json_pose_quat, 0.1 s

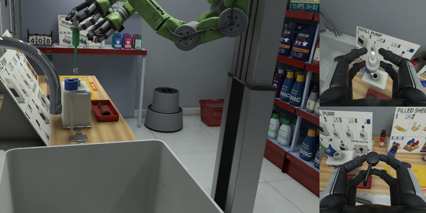R 570 -127 306, 74 18 -64, 24 -97 0, 23, tips 19 -19 146, 18 20 146, -18 5 141, -18 -5 141. L 632 115 384, 71 40 -57, 49 -87 -1, 25, tips 18 20 147, 18 -20 146, -18 -23 147, -18 23 147. Base. Camera 538 1360 490, -18 -94 -31, -98 16 8
{"right": {"position": [0.570, -0.127, 0.306], "rotation": [0.051, -0.900, -0.109, -0.419], "gripper": 0.023, "thumb": [0.019, -0.019, 0.146], "index": [0.018, 0.020, 0.146], "middle": [-0.018, 0.005, 0.141], "ring": [-0.018, -0.005, 0.141]}, "left": {"position": [0.632, 0.115, 0.384], "rotation": [0.119, -0.859, -0.222, -0.447], "gripper": 0.025, "thumb": [0.018, 0.020, 0.147], "index": [0.018, -0.020, 0.146], "middle": [-0.018, -0.023, 0.147], "ring": [-0.018, 0.023, 0.147]}, "base": [0.000, 0.000, 0.000]}

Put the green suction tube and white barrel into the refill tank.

{"right": {"position": [0.569, -0.127, 0.306], "gripper": 0.008, "thumb": [0.019, 0.018, 0.124], "index": [0.016, -0.028, 0.115], "middle": [-0.018, -0.026, 0.119], "ring": [-0.018, 0.026, 0.119]}, "left": {"position": [0.635, 0.096, 0.374], "rotation": [0.117, -0.858, -0.227, -0.445], "index": [0.018, -0.021, 0.146], "middle": [-0.018, -0.007, 0.142], "ring": [-0.018, 0.008, 0.143]}}
